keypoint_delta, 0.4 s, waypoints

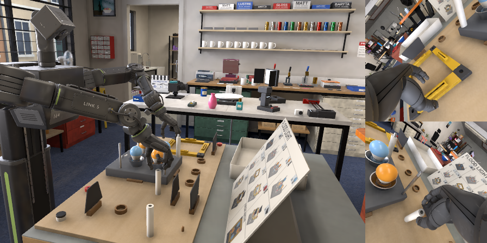R -68 366 812, 0 100 0, 96 0 27, 29, tips 13 18 104, 20 60 105, 5 60 105, -8 34 56, -18 33 50. L -51 418 1270, 0 100 0, -97 0 26, 50, tips 12 -8 104, 20 -70 105, 5 -70 105, -8 -34 56, -18 -32 50. Base. Camera 476, 1 26 97, 100 -3 0

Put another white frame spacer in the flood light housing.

R500522500497500499505500501t500500500i500500500m500500500r500500500l500500500 L500500500505500499496500501t500500500i500500500m500500500r500500499l500500500 B500500500
